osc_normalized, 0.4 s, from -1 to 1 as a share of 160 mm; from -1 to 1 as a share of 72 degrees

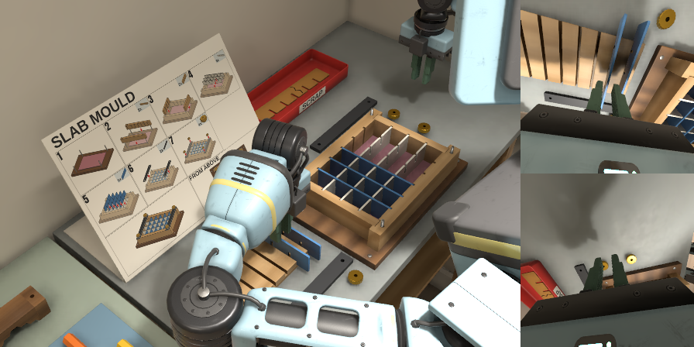R 585 -321 98, -1 0 -100, -99 -11 1, 17. L 476 204 76, -1 0 -100, 15 -99 0, 17. Base. Camera -92 717 971, 55 -46 -70, -66 -75 -2

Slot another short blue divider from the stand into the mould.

[0.000, 0.000, 0.000, 0.000, 0.000, 0.000, 0.69, 0.002, -0.001, -0.008, 0.000, 0.000, 0.000, 0.69, 0.000, 0.000, 0.000]
